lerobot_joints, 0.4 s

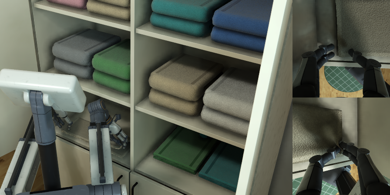R joints 3 110 9 -29 -107 119, 449 -306 915, -2 -46 -89, -66 -66 36, 1, tips 0 -11 145, 12 4 147, -12 9 148. L joints -16 103 212 7 -90 62, 687 -39 894, 17 -18 -97, -70 -71 0, 35, tips 0 27 146, 12 -25 147, -12 -25 147. Torso joints 472. Camera -979 -85 2026, 84 -20 -51, -21 -98 2
{"right_j1.pos": 3.3, "right_j2.pos": 109.6, "right_j3.pos": 8.8, "right_j4.pos": -28.8, "right_j5.pos": -107.0, "right_j6.pos": 119.1, "right_grip.pos": 0, "right_thumb_x.pos": 0.0, "right_thumb_y.pos": -10.9, "right_thumb_z.pos": 145.4, "right_index_x.pos": 11.5, "right_index_y.pos": 4.2, "right_index_z.pos": 146.6, "right_middle_x.pos": -11.5, "right_middle_y.pos": 9.1, "right_middle_z.pos": 147.5, "left_j1.pos": -15.6, "left_j2.pos": 103.0, "left_j3.pos": 212.4, "left_j4.pos": 7.1, "left_j5.pos": -90.4, "left_j6.pos": 61.8, "left_grip.pos": 28, "left_thumb_x.pos": 0.0, "left_thumb_y.pos": 26.8, "left_thumb_z.pos": 145.6, "left_index_x.pos": 11.5, "left_index_y.pos": -25.0, "left_index_z.pos": 146.8, "left_middle_x.pos": -11.5, "left_middle_y.pos": -25.0, "left_middle_z.pos": 146.8, "t1.pos": 472.5}

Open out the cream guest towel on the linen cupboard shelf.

{"right_j1.pos": 3.3, "right_j2.pos": 109.6, "right_j3.pos": 8.9, "right_j4.pos": -28.8, "right_j5.pos": -107.0, "right_j6.pos": 119.1, "right_grip.pos": 0, "right_thumb_x.pos": 0.0, "right_thumb_y.pos": 2.5, "right_thumb_z.pos": 139.7, "right_index_x.pos": 11.5, "right_index_y.pos": -5.3, "right_index_z.pos": 142.0, "right_middle_x.pos": -11.5, "right_middle_y.pos": -3.4, "right_middle_z.pos": 142.3, "left_j1.pos": -15.3, "left_j2.pos": 103.1, "left_j3.pos": 214.4, "left_j4.pos": 7.2, "left_j5.pos": -90.5, "left_j6.pos": 61.5, "left_grip.pos": 28, "left_thumb_x.pos": 0.0, "left_thumb_y.pos": 26.5, "left_thumb_z.pos": 145.6, "left_index_x.pos": 11.5, "left_index_y.pos": -25.2, "left_index_z.pos": 147.1, "left_middle_x.pos": -11.5, "left_middle_y.pos": -25.0, "left_middle_z.pos": 146.7, "t1.pos": 472.5}
